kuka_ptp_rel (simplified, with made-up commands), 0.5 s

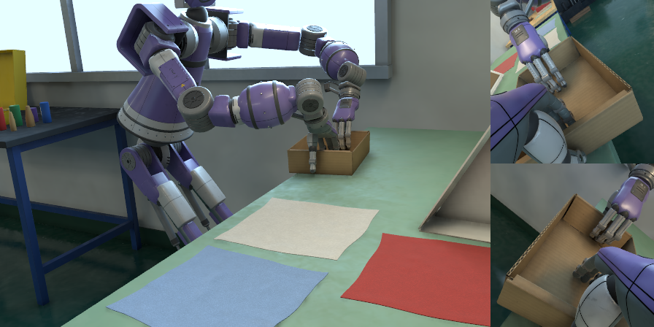R joints 76 28 -41 70 78 -85 -69, 553 -135 821, 2 -7 -100, -6 100 -7, 96, tips 15 -12 123, 21 106 124, 4 108 125, -13 107 121. L joints 109 36 -104 82 116 -42 -53, 537 72 828, 0 0 -100, -14 99 0, 30, tips 15 -29 125, 21 -74 126, 4 -74 125, -12 -72 121. Torso joints 411. Base. Camera 1123 -1445 1228, -51 82 -27, 86 51 -8

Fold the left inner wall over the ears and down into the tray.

R: PTP_REL {A1 -0.03, A2 0.04, A3 0.01, A4 0.08, A5 0.00, A6 0.01, A7 0.02}
R: GRIP(87.7)
R: SET_middle({middle_x 0.0, middle_y -1.6, middle_z -0.8})
L: PTP_REL {A1 0.01, A2 0.20, A3 0.01, A4 0.17, A5 -0.03, A6 -0.02, A7 -0.03}
L: GRIP(4.3)
L: SET_thumb({thumb_x 2.9, thumb_y -30.8, thumb_z -14.7})
L: SET_index({index_x -1.4, index_y 22.2, index_z -6.6})
L: SET_middle({middle_x 0.1, middle_y 11.1, middle_z -3.4})
L: SET_ring({ring_x -0.1, ring_y 4.2, ring_z 0.0})
